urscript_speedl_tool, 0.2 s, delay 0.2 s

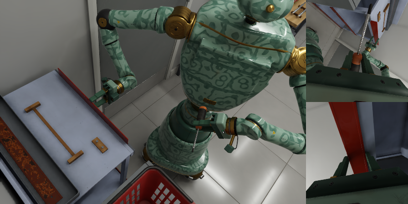R -137 899 598, -70 -1 -72, -1 100 0, 52. L 295 802 466, -75 60 29, -59 -80 12, 26. Base. Camera 1838, 12 81 57, 99 -14 0

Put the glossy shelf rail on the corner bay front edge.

speedl(in_tool([0.004, 0.022, 0.001, 0.00, 0.00, 0.00]), a=5) # right
rq_move(159) # right
speedl(in_tool([0.000, 0.000, 0.000, 0.00, 0.00, 0.00]), a=5) # left
rq_move(255) # left
set_base([0.000, 0.000, 0.00])
